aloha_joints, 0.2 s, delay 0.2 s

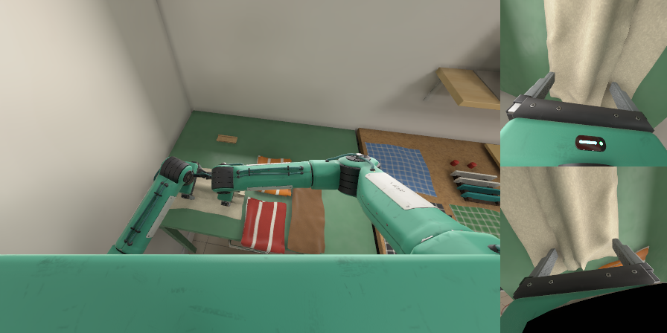R joints 57 8 -95 95 36 -85 14, 491 77 818, 34 -1 -94, 92 -20 33, 110. L joints 6 21 -21 112 15 -92 -74, 519 224 818, 33 -1 -94, -93 19 -32, 110. Torso joints 724. Base. Head 0 55. Camera 127 1 1504, 57 0 -82, 0 -100 0
[0.111, 0.367, -0.368, 1.957, 0.258, -1.598, -1.298, 1.00, 0.988, 0.146, -1.657, 1.663, 0.627, -1.488, 0.238, 1.00, 0.724, 0.000, 0.000, 0.000, 0.000, 0.961]

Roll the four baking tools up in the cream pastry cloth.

[0.128, 0.362, -0.371, 1.940, 0.257, -1.590, -1.300, 1.00, 0.994, 0.149, -1.650, 1.646, 0.634, -1.476, 0.222, 1.00, 0.724, 0.000, 0.000, 0.000, 0.000, 0.961]
